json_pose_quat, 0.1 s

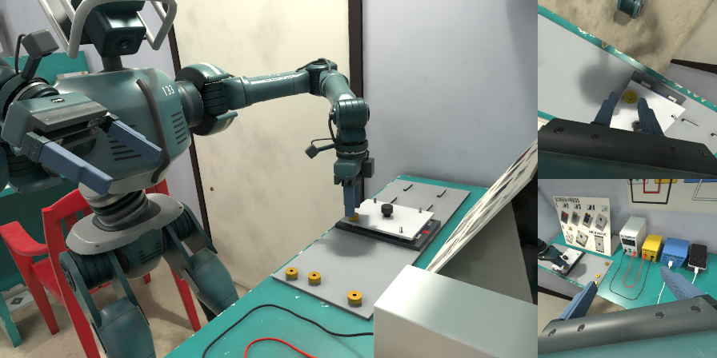R 395 -194 1112, 70 40 -59, 52 -85 4, 110. L 437 268 871, 0 0 -100, -25 97 0, 37. Base. Camera 810 -392 1234, -64 68 -35, 75 65 -10
{"right": {"position": [0.395, -0.194, 1.112], "rotation": [0.107, -0.856, -0.251, -0.439], "gripper": 0.110}, "left": {"position": [0.437, 0.268, 0.871], "rotation": [0.001, -0.127, 0.992, -0.001], "gripper": 0.037}, "base": [0.000, 0.000, 0.000]}

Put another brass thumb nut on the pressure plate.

{"right": {"position": [0.395, -0.195, 1.112]}, "left": {"position": [0.442, 0.239, 0.877], "rotation": [0.001, -0.289, 0.957, -0.001]}}
